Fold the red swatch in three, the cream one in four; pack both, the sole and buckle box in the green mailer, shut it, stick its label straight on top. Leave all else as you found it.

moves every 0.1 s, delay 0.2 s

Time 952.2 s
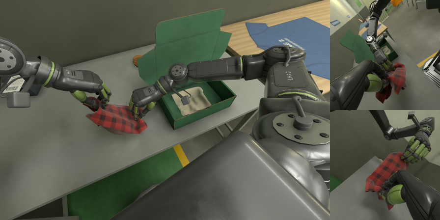C556 R473620325461590483418457462000t520541623i522556627m503548626r488547621l473549609e581567331 L449591314500600499409500458000t514455624i521440626m504439626r487446622l472445609e388568247 E467555

hold
hold
hold
hold
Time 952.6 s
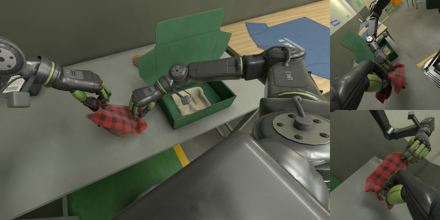C556 R473620325461590483418457462000t520541623i522556627m503548626r488547621l473549609e581567331 L449591314500600499409500458000t514455624i521440626m504439626r487446622l472445609e388568247 E467555

R497502497 L500497499
R492503494 L500495499
R484503491 L501493500
R480503489e481501509 L502493500
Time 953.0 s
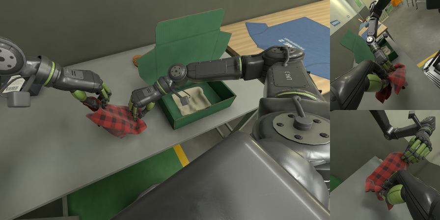C556 R470620323461590483418457462000t520541623i522556627m503547626r488547621l473549609e579567332 L449590314500600500409500458000t514455624i521440626m504439626r487446622l472445609e388567248 E467555

R486502492t499525487i498480491m501495496r499505501l499505500
R495500496t497504497i499500498m501510499r499512501l498515501 L500497499
R499500498500500500500t496488501i501509498m500515500r500515500l498518500
Rt496484502i504511499m501516500r500515499l500512500
